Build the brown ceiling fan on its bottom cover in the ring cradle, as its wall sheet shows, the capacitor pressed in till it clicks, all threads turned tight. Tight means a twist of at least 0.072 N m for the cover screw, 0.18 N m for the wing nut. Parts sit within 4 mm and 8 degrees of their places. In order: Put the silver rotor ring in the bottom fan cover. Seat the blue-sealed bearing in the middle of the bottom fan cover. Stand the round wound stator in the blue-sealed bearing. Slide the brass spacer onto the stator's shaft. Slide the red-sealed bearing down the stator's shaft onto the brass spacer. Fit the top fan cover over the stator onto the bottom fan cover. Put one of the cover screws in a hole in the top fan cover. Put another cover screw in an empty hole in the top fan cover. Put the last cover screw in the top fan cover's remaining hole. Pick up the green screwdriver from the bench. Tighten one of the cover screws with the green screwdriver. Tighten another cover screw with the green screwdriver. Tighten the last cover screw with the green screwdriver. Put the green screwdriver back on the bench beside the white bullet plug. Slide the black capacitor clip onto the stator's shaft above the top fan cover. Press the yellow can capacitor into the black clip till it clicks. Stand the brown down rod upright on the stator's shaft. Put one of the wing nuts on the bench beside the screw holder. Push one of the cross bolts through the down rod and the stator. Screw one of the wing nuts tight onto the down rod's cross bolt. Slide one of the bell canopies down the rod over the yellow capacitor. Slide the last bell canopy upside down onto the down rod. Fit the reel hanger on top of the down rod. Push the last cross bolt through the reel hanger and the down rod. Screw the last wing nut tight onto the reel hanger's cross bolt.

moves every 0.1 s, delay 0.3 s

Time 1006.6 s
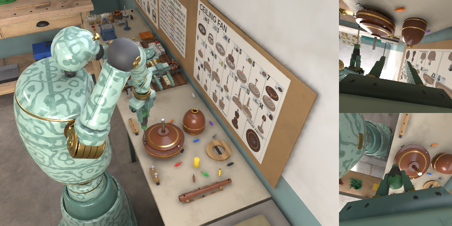C544 R471718471498600502561500579031e467609423 L496729536543531415589500546055e400708585

R497498500498458500500e552527480
R501500501500448502500e560537476
R502500501500446502500
R499499501499446502500
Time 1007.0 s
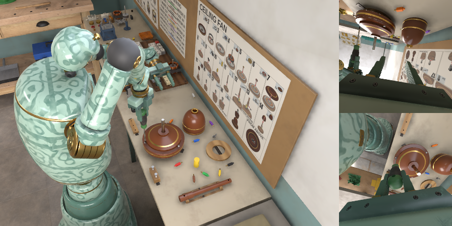C544 R469717471501600498551501586031e469610422 L496729536543531415589500546055e400708585

R497499501499446501500
R499500501499446502500
R500500500499446502500
R500500500499446502500
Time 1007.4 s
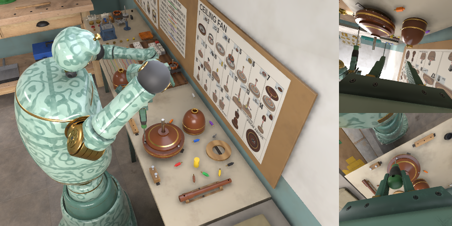C544 R470717471502600498477502597031e488623415 L496729536543531415589500546055e400708585

R498500500499446502500
R498500501499446501500
R499500501499446501500
R499500500499446501500e513529501
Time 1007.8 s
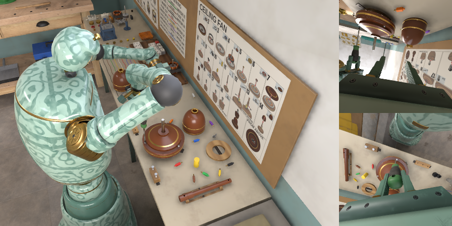C544 R470717472502600499410502544031e499637412 L496729536543531415589500546055e400708585

R499499500499446502500
R499499500499446502500e507519501
R499500500499446501500
R498500500499446501500
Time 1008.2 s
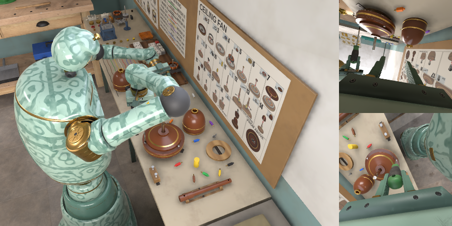C544 R470717472502600499405501467031e504648412 L496729536543531415589500546055e400708585

R499500500499446501500
R499499500499446501500e506525503
R499499500499446501500
R499500499499446501500
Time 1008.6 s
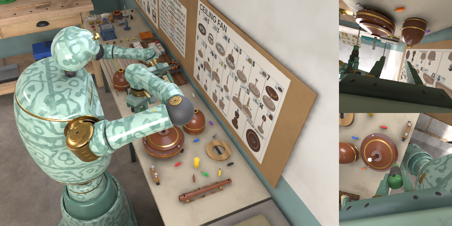C544 R470717472502600499448500415031e506654412 L496729536543531415589500546055e400708585

R499500499499446501500e504527502
R499500499499446501500
R499499500499446501500
R499499500499446501500
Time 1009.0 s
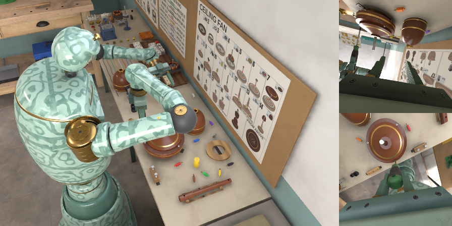C544 R470717472502600498532498405031e509667413 L496729536544531415589500546055e400708585

R500499500499446501500e499526506
R500500500499446501500e499522505
R500500500499446501500e499513503
R499500500499446501500e500504501
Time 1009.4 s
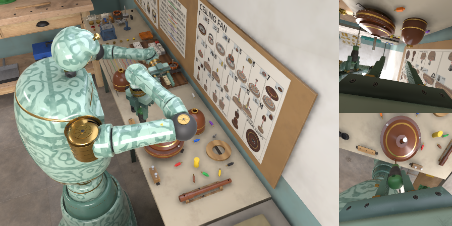C544 R470717471502600499585498447031e509674415 L496729536543531415589500546055e400708585

R499500499498446501500e500501500
R500500499498446501500e500501500
R500499500499449501500e500504500
R500499500500468501500
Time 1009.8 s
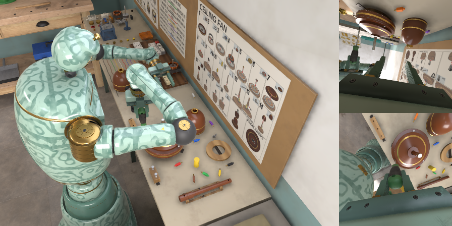C544 R470717472502600499597498523031e509680416 L496729536543531415589500546055e400708585

R500499500500488500500
R500499500500498500500
hold
hold
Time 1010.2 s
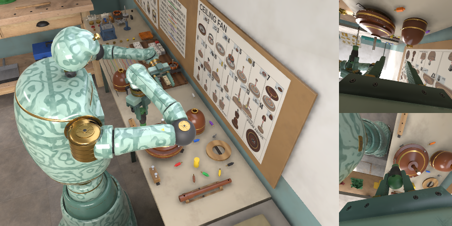C544 R470717471502600499563500578031e509682416 L496729536543531415589500546055e400708585

R499500499
R499504498
R499507497
R499507498
R499504499500504500500
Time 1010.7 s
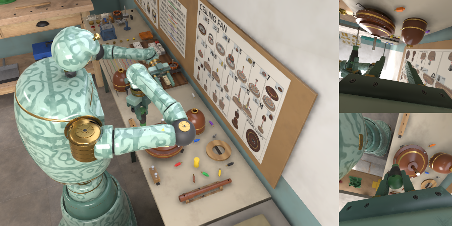C544 R470717471502600499561500579031e509682416 L496729536543531415589500546055e400708585

R499503499500522500500
R498503499501542499500
R498503499501554499500
R498503499500556499500
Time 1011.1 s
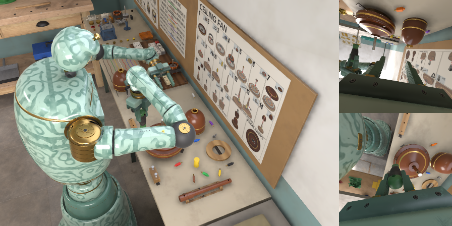C544 R470719471502600498563500578031e509683416 L496729536543531415589500546055e400708585

R498503500500556499500
R498503500500556499500
R499504500500557499500
R499504500500557499500
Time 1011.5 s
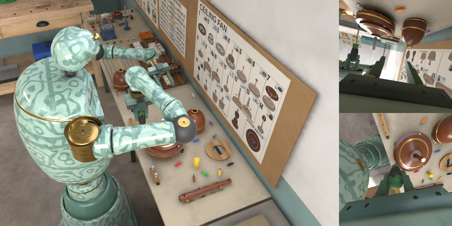C544 R469719471502600499598498521031e509674414 L496729536543531415589500546055e400708585

R500503500500557499500
R500504500500556499500
R501504500500556499500
R501503500499557498500
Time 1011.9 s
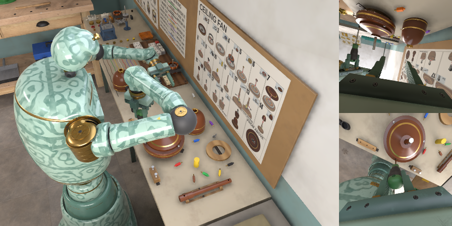C544 R468719471502600500583498444031e508663413 L496729536543531415589500546055e400708585

R501503499499557498500
R502504498499557498500
R502504498499556498500
R502504498499556498500
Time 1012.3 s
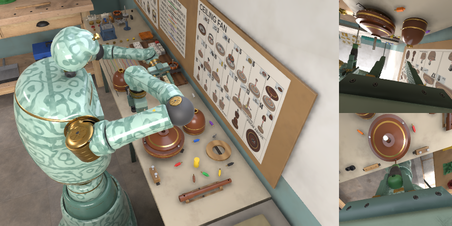C544 R469719472501600500517500401031e506652413 L496729536543531415589500546055e400708585

R502504497498557498500
R502503497498557498500
R501504497498557498500
R501504496498556498500
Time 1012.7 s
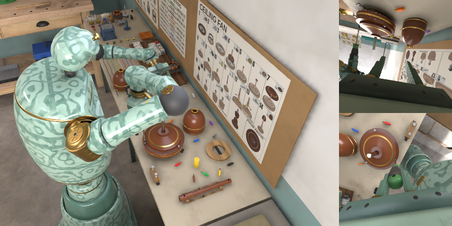C544 R469719473501600501441501419031e501641413 L496729536543531415589500546055e400708585

R501504496498556498500
R501504496498557498500
R501504496498557498500
R501504496498557498500
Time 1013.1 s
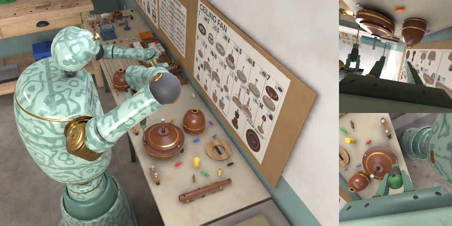C544 R469719473501600501401501487031e495631414 L496729536543531415589500546055e400708585

R501504496498557498500
R501504496498556498500
R500504495498556498500
R500504495499557497500
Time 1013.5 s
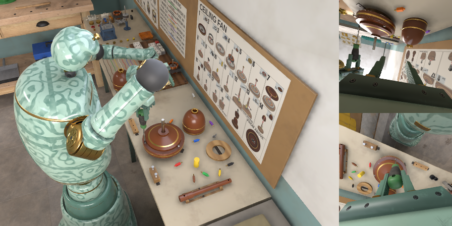C544 R470719473501600501422501562031e485621417 L496729536543531415589500546055e400708585

R500504496498557497500
R501504496498556498500
R501503496498556498500
R500503496498557497500
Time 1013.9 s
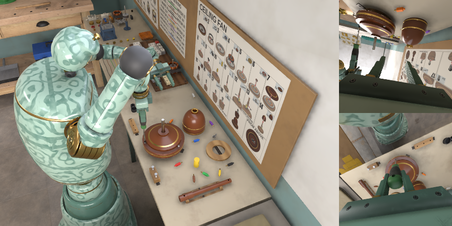C544 R469719472501600501501499600031e471611422 L496729536543531415589500546055e400708585

R500503497498557496500
R500503497498553497500
R501503497498534498500
R502503497498513498500
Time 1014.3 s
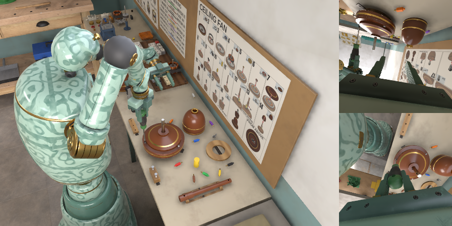C544 R469719472500600501565500576031e463609426 L496729536543531415589500546055e400708585

hold
hold
R500496499499500499500
R501493499497497498500e503500496
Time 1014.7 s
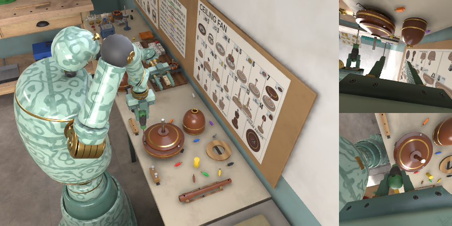C544 R469719472500600500594500535031e462608426 L496729536543531415589500546055e400708585

R500494499497478499500e526509488
R499498500498458501500e544518482
R501500500499448502500
R501500501499446502500
